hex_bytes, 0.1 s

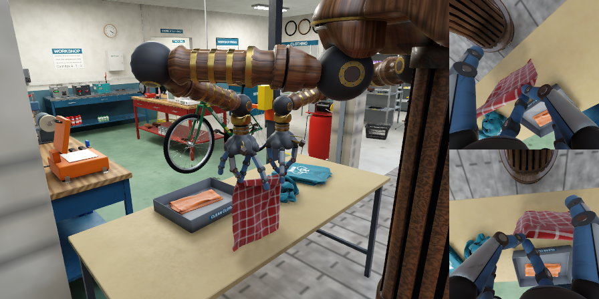R 236 479 1238, 1 100 0, -99 1 15, 0, tips 0 -9 178, 116 0 177, -2 9 179, -116 0 177. L 55 449 1079, 1 100 0, -69 0 -72, 0, tips 0 5 178, 116 0 177, -11 -4 181, -115 0 177. Base. Camera 789, -1 29 96, 100 3 0

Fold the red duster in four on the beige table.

7FA810802800800800FFF8008008008008008008008008008008008007F77FA800800800800FFF800800800800800800800800800800800800800800800
